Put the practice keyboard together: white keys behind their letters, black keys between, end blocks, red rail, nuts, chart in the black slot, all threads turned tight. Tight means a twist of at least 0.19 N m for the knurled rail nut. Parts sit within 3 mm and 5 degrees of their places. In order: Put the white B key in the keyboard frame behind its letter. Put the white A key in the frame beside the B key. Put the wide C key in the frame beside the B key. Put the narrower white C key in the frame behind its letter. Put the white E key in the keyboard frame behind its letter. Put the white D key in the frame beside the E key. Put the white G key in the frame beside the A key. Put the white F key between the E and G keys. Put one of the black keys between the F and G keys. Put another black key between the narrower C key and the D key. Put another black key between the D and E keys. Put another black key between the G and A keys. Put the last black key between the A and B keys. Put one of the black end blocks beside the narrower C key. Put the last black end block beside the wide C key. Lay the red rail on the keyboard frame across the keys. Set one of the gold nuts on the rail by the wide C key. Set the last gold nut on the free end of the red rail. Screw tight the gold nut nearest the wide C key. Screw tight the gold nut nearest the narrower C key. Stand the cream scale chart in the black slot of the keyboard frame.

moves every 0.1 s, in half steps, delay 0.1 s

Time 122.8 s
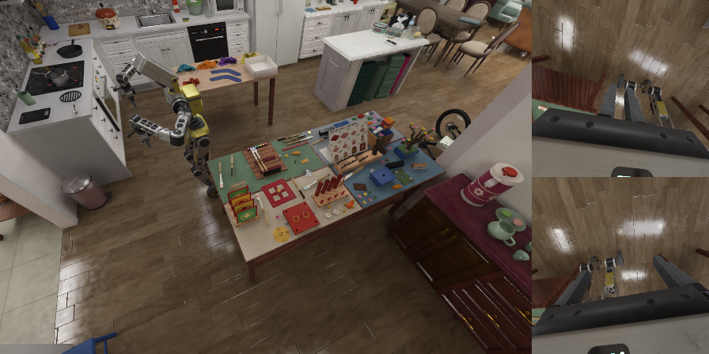C553 R231783636500600500448500585110e239726702 L302783521500600500447500585016e370739496

L502500499 B564505575
B567505578
B569505579
B569505579
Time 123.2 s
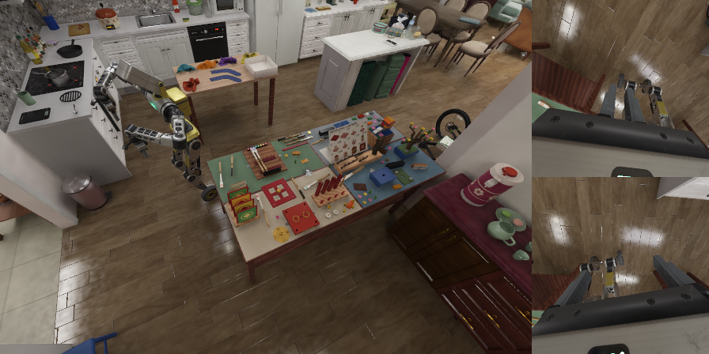C553 R208783592500600500429500571110e200726658 L304783497500600500429500571016e376739489

B567505578
R502498499 B565505576
B562504572
B559504567
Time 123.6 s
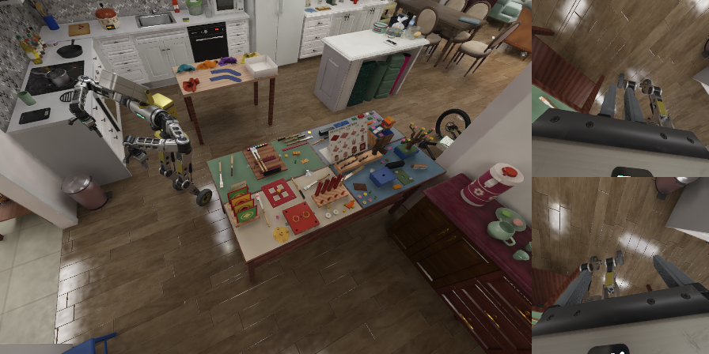C553 R196783543500600500415500552110e173726606 L312783473500600500414500552016e384739483

B554503562
B547502555
B540502547
R500500504 B533501538
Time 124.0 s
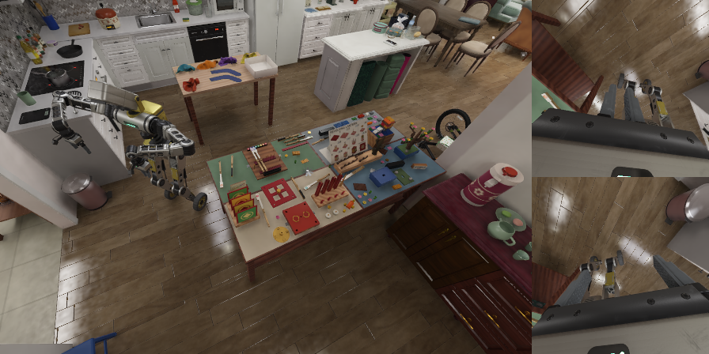C553 R195783504500600500407500536110e162726565 L322783457500600500406500535016e391739479

L500500500 B525501529
B516500519
R499498503 B507500509
L499498503 B503500503
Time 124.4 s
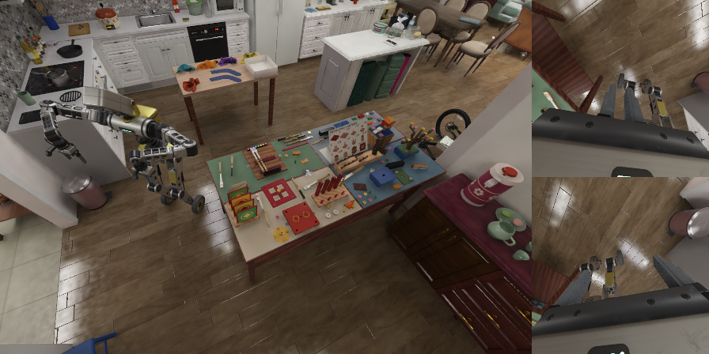C553 R197783488500600500404500528110e159726550 L327784450500600500404500528016e393739478

B504500502
R500500500 B508500504
B512500507
B517500510
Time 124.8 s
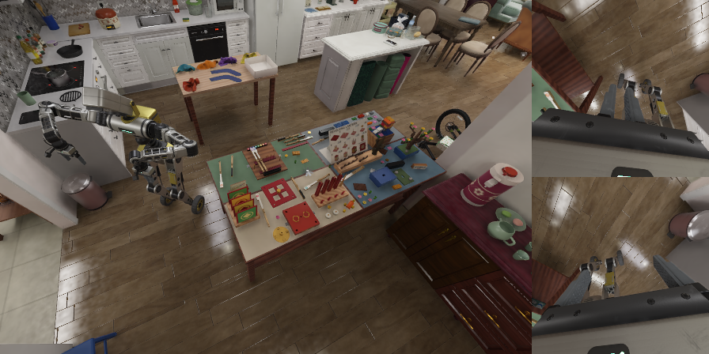C553 R197783485500600499404500527110e158726546 L327783449500600500404500527016e393739477

B521500513
B524500515
B527500517
B531501519
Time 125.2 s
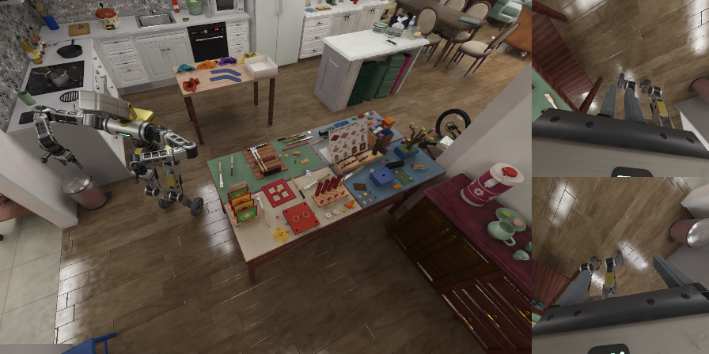C553 R197783473500600499403500523110e156726530 L329783441500600500403500523016e393739472

B535501521
B538501523
B542501525
B545501527
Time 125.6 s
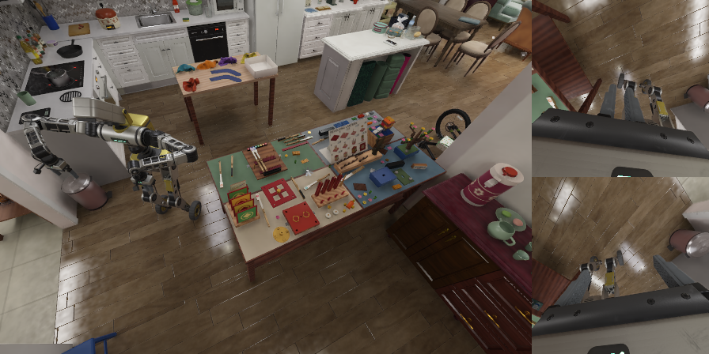C553 R199783452500600500401500517110e154726505 L333783429500600500401500516016e395739463

B548501529
B550501531
B553502532
B556502534
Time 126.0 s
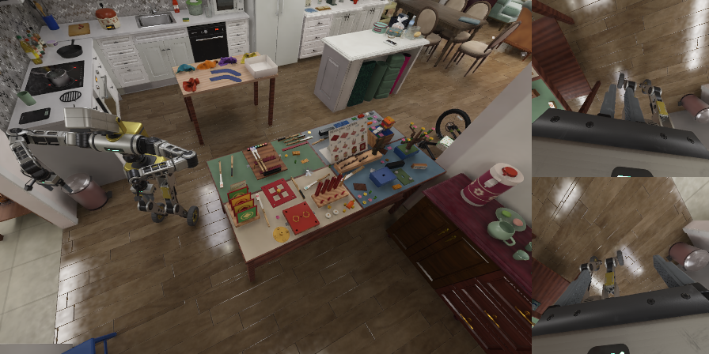C553 R203783423500600500400500508110e154726471 L338783413500600500400500507016e398739452

B559502536
B561502538
B563502539
R502500499 B565502539
